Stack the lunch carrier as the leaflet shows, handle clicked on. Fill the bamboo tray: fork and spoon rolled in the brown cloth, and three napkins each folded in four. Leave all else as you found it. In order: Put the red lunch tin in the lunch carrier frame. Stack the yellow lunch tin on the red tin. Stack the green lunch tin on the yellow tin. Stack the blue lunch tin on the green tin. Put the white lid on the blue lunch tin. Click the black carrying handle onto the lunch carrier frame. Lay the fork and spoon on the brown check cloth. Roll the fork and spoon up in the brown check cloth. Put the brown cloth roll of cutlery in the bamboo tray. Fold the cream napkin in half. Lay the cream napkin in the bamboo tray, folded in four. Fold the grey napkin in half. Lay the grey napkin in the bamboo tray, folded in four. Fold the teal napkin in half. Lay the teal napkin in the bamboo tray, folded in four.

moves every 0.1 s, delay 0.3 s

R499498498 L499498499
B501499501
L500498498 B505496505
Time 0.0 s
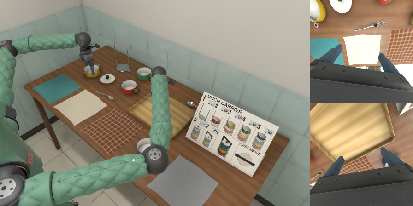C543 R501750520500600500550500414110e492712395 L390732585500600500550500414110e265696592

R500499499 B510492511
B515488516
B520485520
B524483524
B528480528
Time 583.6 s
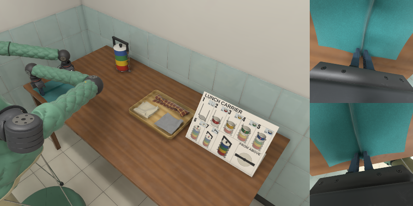C543 R292789592500600500571500430014e405725535 L334789634500600500428500570012e216699605

hold
R500502499500500500504
hold
R500501499500500500497 L499501499500500500497
R500501499500500500497
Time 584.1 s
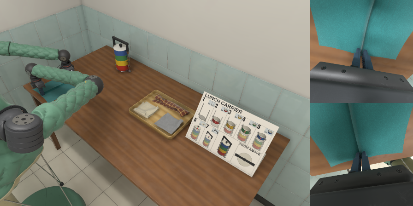C543 R292789592500600500572500430005e405725535 L334789634500600500428500570008e216699605

L500502499
R501502498501500500505 L500502499500500500505
R501502498501500500497 L500501498500500500497
R500501499500500500497 L500501498500500501497
hold
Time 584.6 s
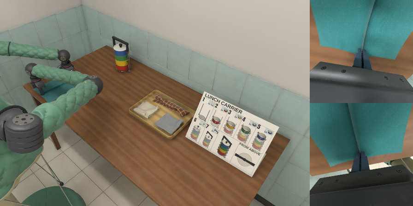C543 R292789592500600500571500430004e405725535 L334789634500600500428500570002e216699605

L500501499500500500500
hold
R500502499500500500506 L500501499500500500506
hold
hold
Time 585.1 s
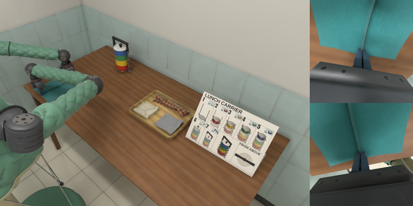C543 R292789592500600500571500430002e405725535 L334789634500600500428500570002e216699605

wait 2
R501498498 L500498498
R501494498 L500494498
R500488499 L500488499
R500483498 L500483499
R500480497500499500500 L500480498500499500500
R501477498 L500477498
R501476499 L500476498
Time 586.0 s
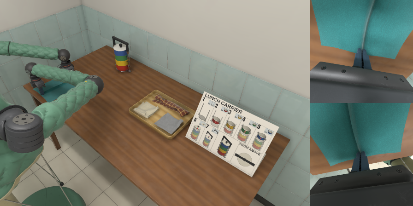C543 R293786592500600500571500430002e405723535 L334786634500600500428500570002e215698605

R501477498e499489503 L500477498
R501477497500499500500 L501477498500499500500
R503477497 L502477498
R504478496 L502477497e504492502
R504478495 L503477496
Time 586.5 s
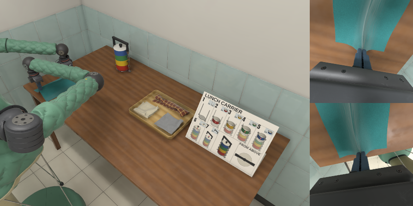C543 R293776592500600500572500431002e406719536 L333776634500600500428500569002e213695604

R504478494500499500500 L504478496500499500500
R505477494 L504478495
R507479493 L505479494
R508481492e507490499 L507480493
R509484491500499500500e508493498 L509483491500499500500
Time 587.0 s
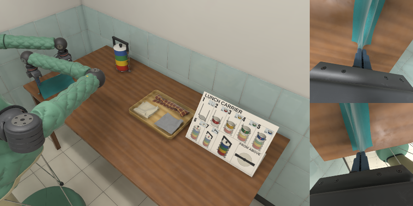C543 R295763590500600500573500432002e410712536 L335763632500600500427500568002e213690604

R511487490e509497497 L510487490
R513491487 L512491488
R514493486 L514493487
R515496485 L515496485
R516498485 L516498484500499500500
